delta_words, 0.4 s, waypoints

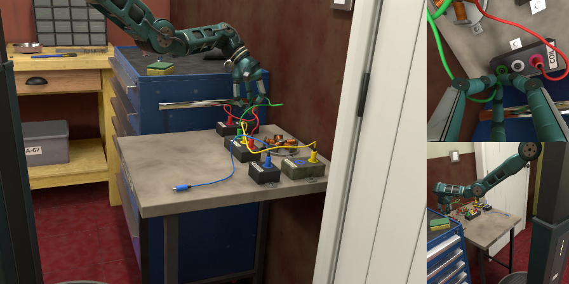R 134 361 1262, 19 98 0, -82 16 55, 8, tips 0 -11 150, 10 6 151, -11 7 151. Base. Camera 1246, 1 36 93, 100 -3 0

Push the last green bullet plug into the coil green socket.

R down 18 near 2 tipnear 1 open 6t500520488i474485481m527484480 B500500500
